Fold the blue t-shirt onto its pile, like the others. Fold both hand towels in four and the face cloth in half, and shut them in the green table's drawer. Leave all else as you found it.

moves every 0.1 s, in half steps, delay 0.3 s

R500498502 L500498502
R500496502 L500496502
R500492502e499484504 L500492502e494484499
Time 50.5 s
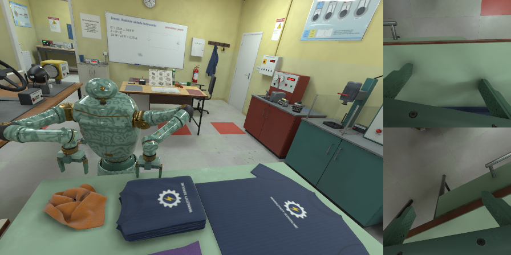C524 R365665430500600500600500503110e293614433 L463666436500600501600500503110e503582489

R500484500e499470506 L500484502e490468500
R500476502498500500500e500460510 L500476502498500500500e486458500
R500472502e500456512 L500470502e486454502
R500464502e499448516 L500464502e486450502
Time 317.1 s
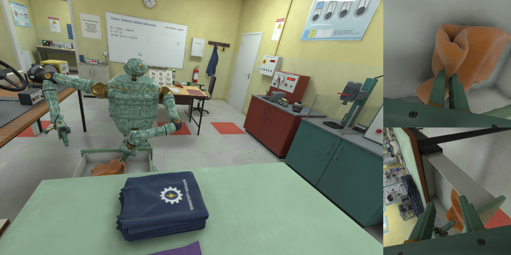C524 R318661488564547439467588533040e264571550 L405687491458590488414456475008e488625535

L513508504
hold
hold
hold
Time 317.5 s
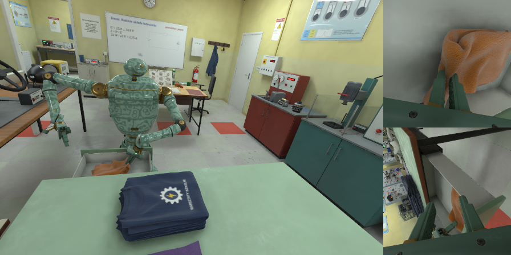C524 R318661488563547439466588533040e264571550 L412692493453587486416451476008e495628542

L506502501
L512506500500500498500
L516508501501500496500
L516508501501500496500
hold
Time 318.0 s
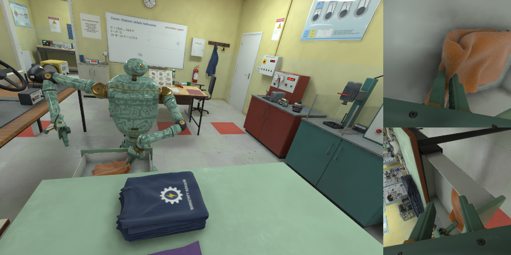C524 R318661488563547439466588533040e264571550 L413693493452587486417451476008e496628543

hold
hold
L500498500500500500523
hold
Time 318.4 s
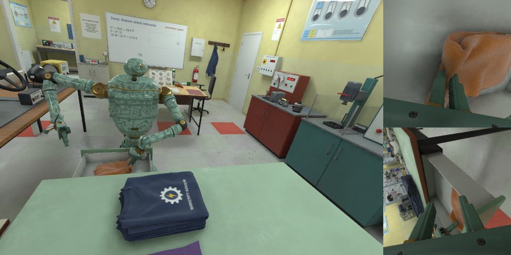C524 R318661488563547439466588533040e264571550 L416694493455588487415453475008e497628543

hold
hold
hold
hold
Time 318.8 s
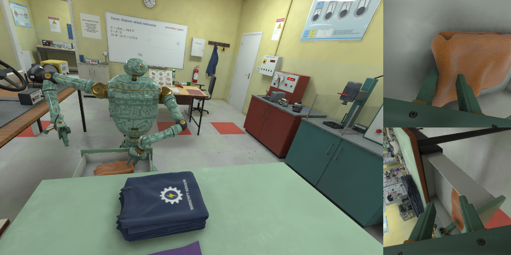C524 R318661488563547439466588533040e264571550 L416694493455588487415453475031e497628543

L506500503501502492500
L513500504505502485500
L523496506506500477500
L531490509509500471500
L533474510510500467500
L531458509509500469500
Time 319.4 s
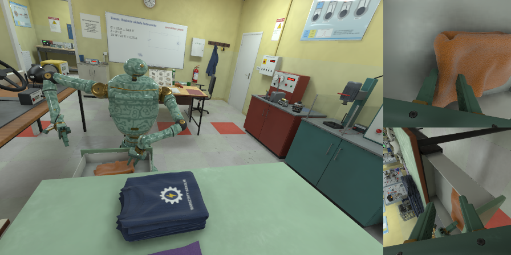C524 R318661488563547439466588533040e264571550 L418694493461592489412460475031e496625540

L520446503506500479500
L508442499
L501438492501500496500
L500436488501500496500
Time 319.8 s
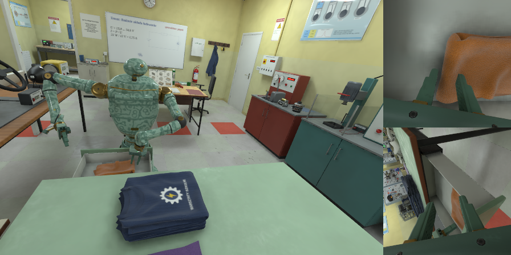C524 R318661488563547438467588533040e264571550 L424690495480598494406479473031e495617535

L498434486503500496500
L496434485503500496505
L497438483500500498500
L497442481498500500507
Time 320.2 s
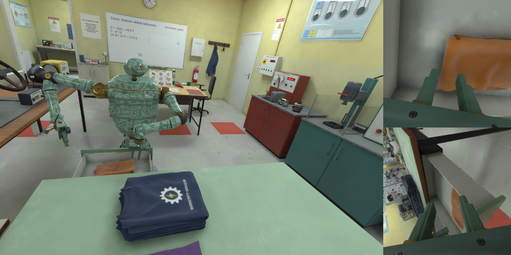C524 R318661488563547439467588533040e264571550 L425677494485599495405484473031e495609532

L495442479496500499500
L492442474496500501507
L489444472496500501500
L487446469496498501506
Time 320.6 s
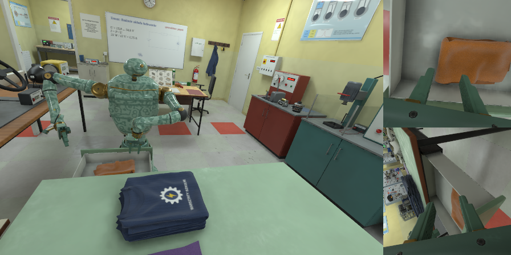C524 R318661488563547439467588533040e264571550 L425664490486599495405486473043e494601529

L485446467494498499500
L483446467494500499507
L482448462496500501500
L480450462496500501503
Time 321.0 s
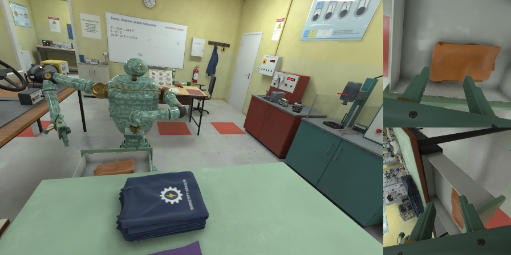C524 R318661488563547439466588533040e264571550 L423652484486599492405484473056e492594527

L485460469
L488470478496500499500
L494484487
L499494496
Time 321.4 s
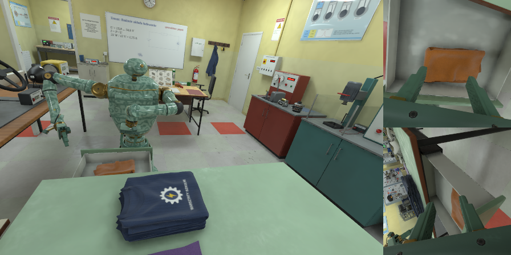C524 R318661488563547438466588533040e264571550 L419641476486598489405483473066e486587524

hold
hold
L510492510500492500500
L525486519502484500497
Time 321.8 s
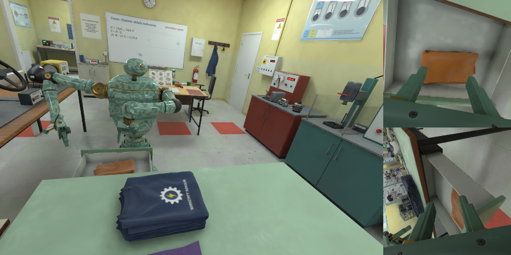C524 R318661488563547439466588533040e264571550 L417637473486598487405483473066e483585523

L540476527502478498500
L549472535505472497500
L554470540505468497500
L556470540505468497497
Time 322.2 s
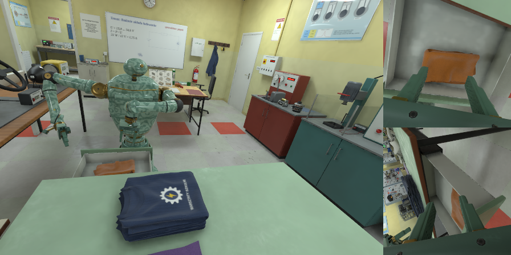C524 R318661488563547439467588533040e264571550 L421635475487598487407483466063e486584524

L556470540505468497500
L554472540505466497500
L552474539505466495500
L552474537507468495497
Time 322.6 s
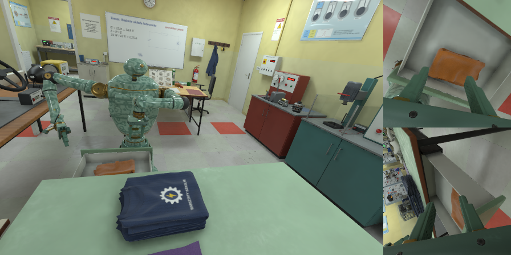C524 R318661488564547439467588533040e264571550 L433628484493599487419486443060e498579531

L554476538507468497500
L554478538505468497500
L552480539505468497500
L550482537505466497500
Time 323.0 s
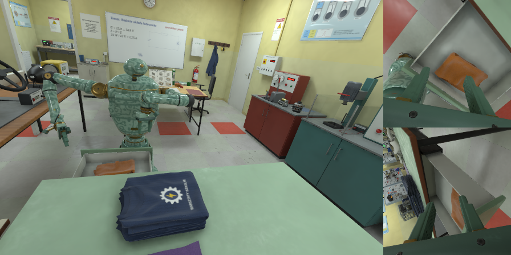C524 R318661488564547439467588533040e264571550 L443624491497599489432490427057e504576535

L550484537504466499500
L551484535502468500497
L551484535500468502497
L549484535500468502500
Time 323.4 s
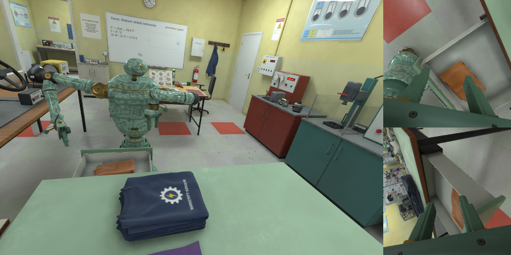C524 R318661488564547439467588533040e264571550 L454620499502600491452493413057e512574543

L549486535500468502500
L549486535502466502500
L547488534502466502500
L547488532500468502500
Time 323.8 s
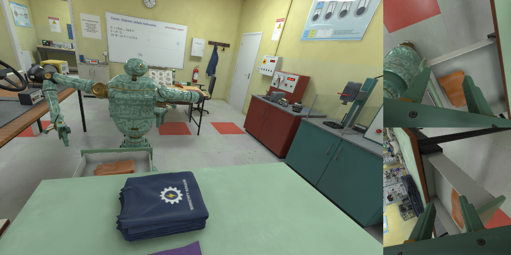C524 R318660488564547439467588533040e264571550 L465617506502600491474492404054e520574553

L547490532500468502500
L547490532500468502500
L545490532500468502500
L544492530500468502500
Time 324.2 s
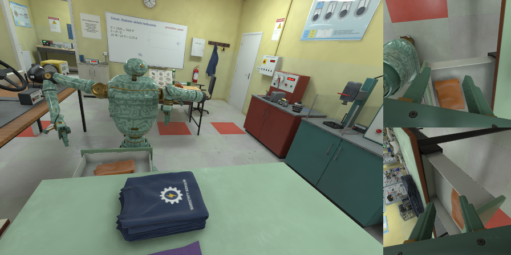C524 R318661488564547439467588533040e264571550 L476614514502600491501491400054e527575566

L536494525502474500500
L527496519502482500500
L514498511500490500500
L503500505
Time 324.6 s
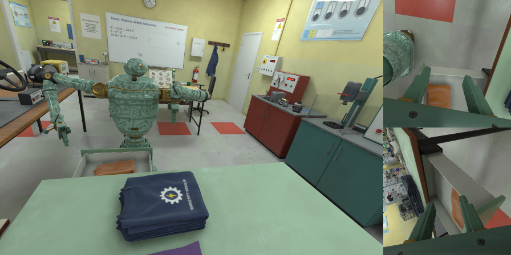C524 R318660488564547439467588533040e264571550 L484613519502600491521491403054e530576575

hold
hold
hold
R502500500502500500500
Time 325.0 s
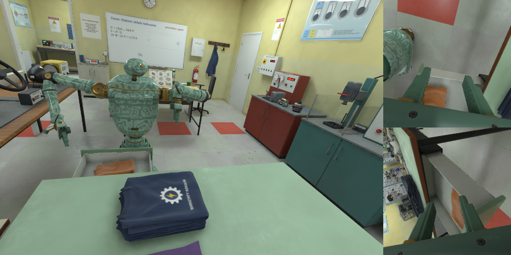C524 R318660488563547439466588533040e264571550 L487612521502600491528491404054e532577579

R505506497504502501500
R512514490508504499500e496516501
R521522485515504496500e497530493
R529528483519506497500e495532491
R536530478523506498500e499538482
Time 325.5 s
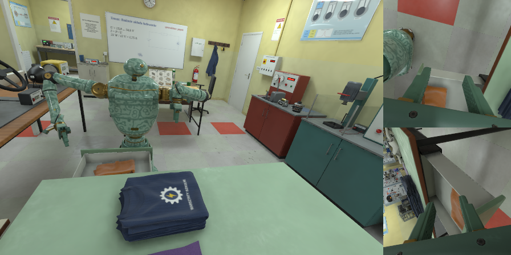C524 R318661488563548439466588534040e264572550 L487612521503600491527491404054e531577578

R545532475527506497500e500542476
R553534475531506499500e503550470
R561530474532504501500e506550463
R565524477534504504500e512546453
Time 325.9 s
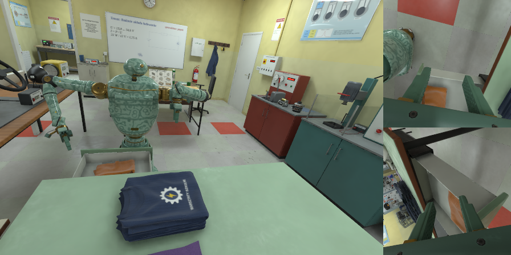C524 R324667484562554443470583546040e264578548 L487612521503600491527491404054e531577578

R569516477537504506500
R568508479539504511500
R566500485538502515500e527528436
R559492490535502518500
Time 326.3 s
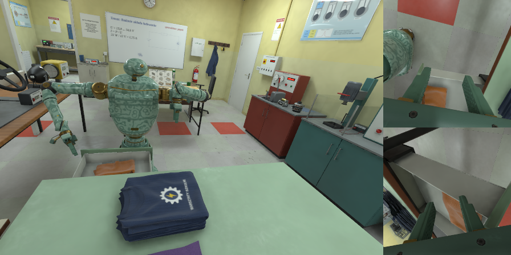C524 R336674479560566455472570565040e265589540 L487612521503600491527491404054e531577578

R552480491532504524500
R545472498532506528500e542504430
R537460498527506529500e544488431
R526454500525506531500e546478435
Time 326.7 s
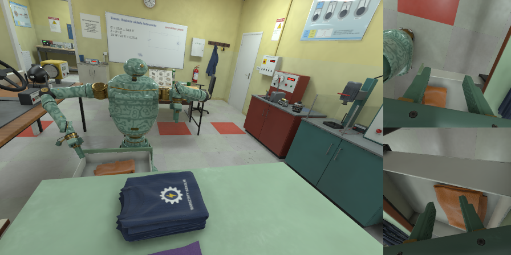C524 R350674475552581474468547582040e271595527 L487612521503600491527491404054e531577578

R518450503521508532500e544472443
R511446506517510531500
R507446507511510530500
R501450506509510528500
